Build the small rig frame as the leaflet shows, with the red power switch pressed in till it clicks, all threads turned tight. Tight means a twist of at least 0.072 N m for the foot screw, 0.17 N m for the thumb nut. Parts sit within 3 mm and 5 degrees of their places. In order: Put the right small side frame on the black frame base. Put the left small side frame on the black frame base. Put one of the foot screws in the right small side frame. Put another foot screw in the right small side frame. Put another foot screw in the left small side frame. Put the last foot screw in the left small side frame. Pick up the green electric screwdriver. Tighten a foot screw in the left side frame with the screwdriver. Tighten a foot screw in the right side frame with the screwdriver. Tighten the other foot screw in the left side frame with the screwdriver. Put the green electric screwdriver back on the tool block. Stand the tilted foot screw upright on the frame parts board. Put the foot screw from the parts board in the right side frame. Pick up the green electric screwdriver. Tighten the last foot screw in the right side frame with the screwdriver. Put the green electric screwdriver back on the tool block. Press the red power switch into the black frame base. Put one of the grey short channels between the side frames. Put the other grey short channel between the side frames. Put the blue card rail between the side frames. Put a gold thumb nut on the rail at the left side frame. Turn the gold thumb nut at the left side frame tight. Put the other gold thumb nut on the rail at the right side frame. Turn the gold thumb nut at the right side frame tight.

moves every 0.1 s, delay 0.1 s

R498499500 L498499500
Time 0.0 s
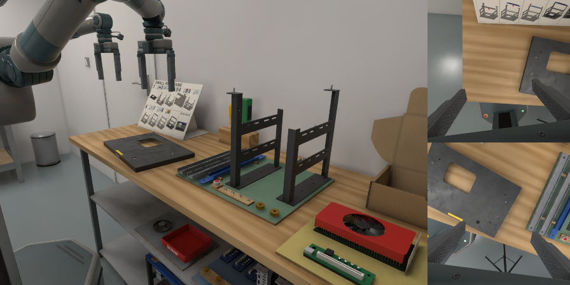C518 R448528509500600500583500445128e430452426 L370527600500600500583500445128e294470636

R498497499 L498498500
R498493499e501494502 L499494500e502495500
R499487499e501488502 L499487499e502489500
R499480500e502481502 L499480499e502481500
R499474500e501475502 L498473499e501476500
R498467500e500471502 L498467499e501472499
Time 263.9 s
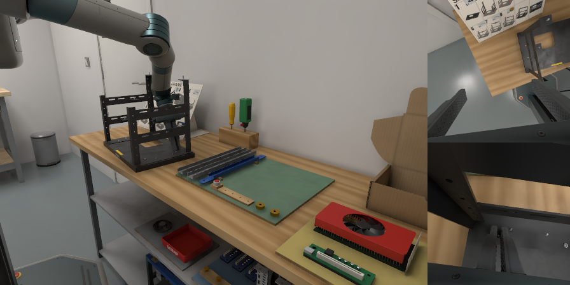C518 R462592519525591466420500440008e453482472 L370477610500600500550500414128e293439631

R499500499
hold
hold
R498499500
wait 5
R497499500
R497500500
hold
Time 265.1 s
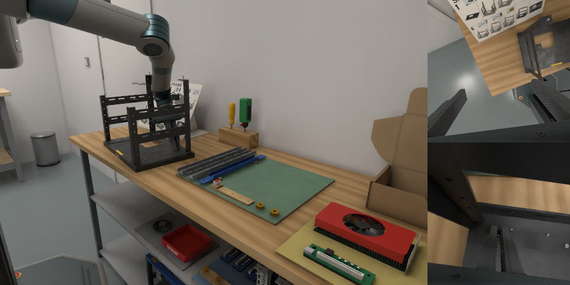C518 R462592519526590466420500440008e453482472 L370477610500600500550500414128e293439631

R497501500
hold
hold
hold
R498499500501500501510
R499499499
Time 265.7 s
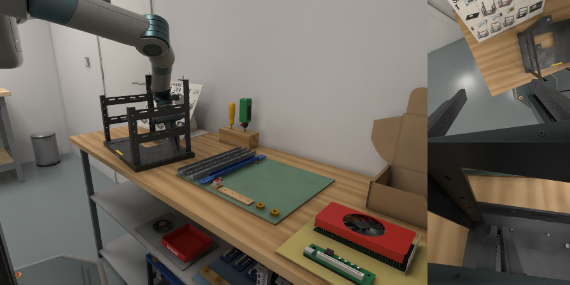C518 R462593519526590466420500440008e453483473 L370477610500600500550500414128e293439631

R500499498
R502498497500500500500
hold
hold
R500499499
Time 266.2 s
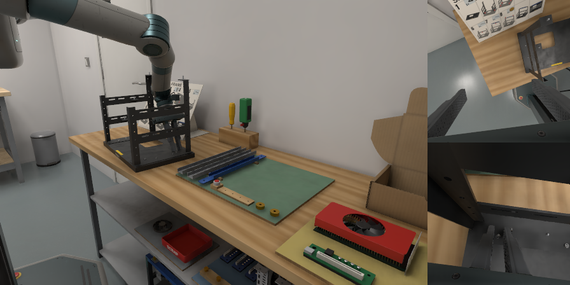C518 R462592519525591466420500440018e453483472 L369477610500600500550500414128e293439631

hold
hold
hold
R498493500500500500540
R497484501500500500540
R491467504500500500530
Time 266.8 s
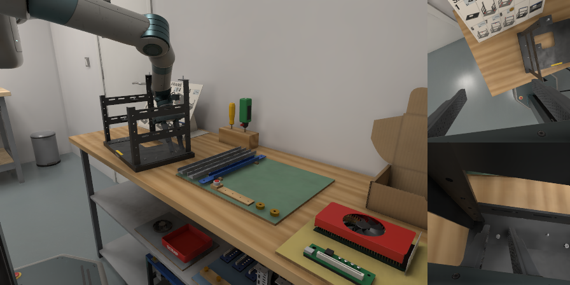C518 R462591520526591466420500440058e453482472 L370477610500600500550500414128e293439631

R484452506
R478439509
R473434509
R471431508
R471430506
